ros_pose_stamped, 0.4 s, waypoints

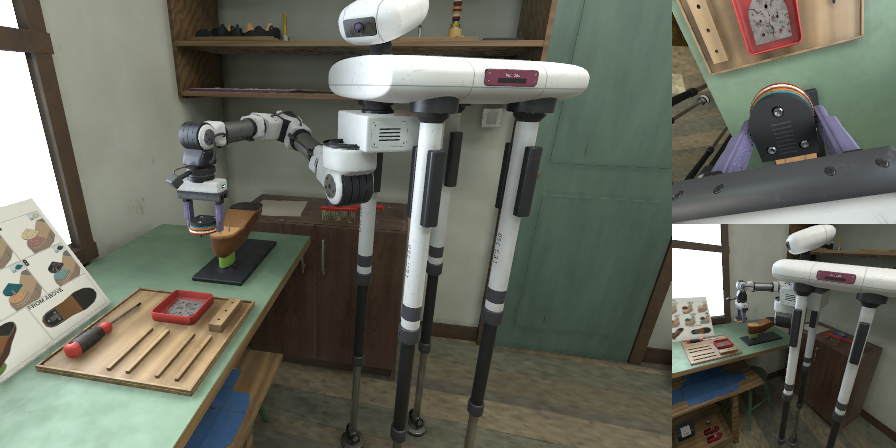R 597 -78 181, 2 1 -100, 88 -48 1, 68. Base. Camera 567 874 521, -30 -89 -35, -95 31 2
pose: {position: {x: 0.5973, y: -0.0782, z: 0.1808}, orientation: {x: 0.859, y: 0.512, z: 0.011, w: 0.001}}
gripper: {position: 0.0681}
base: {forward: 0.0000, left: 0.0000, turn_left: 0.000}

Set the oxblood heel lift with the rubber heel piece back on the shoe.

pose: {position: {x: 0.5527, y: -0.1580, z: 0.1803}, orientation: {x: 0.860, y: 0.511, z: -0.004, w: 0.006}}
gripper: {position: 0.0637}
base: {forward: -0.0001, left: 0.0000, turn_left: 0.000}
